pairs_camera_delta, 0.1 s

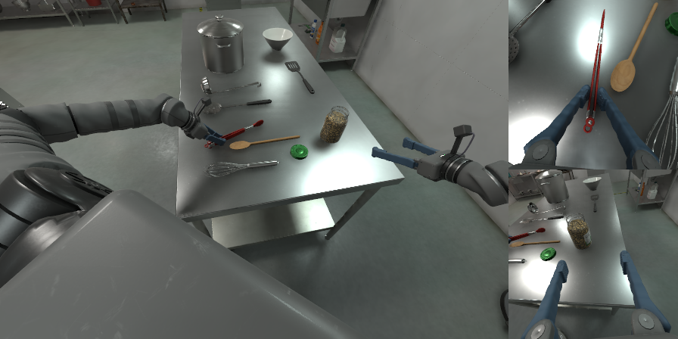R 441 -69 645, -30 -40 87, 94 -27 20, 108. L -140 -122 824, 48 23 84, 54 68 -49, 13. Camera 617, 0 -59 -81

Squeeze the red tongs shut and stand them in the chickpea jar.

R: position x=+0 y=+0 z=+0 | L: position x=+0 y=+0 z=+0 grip=-13
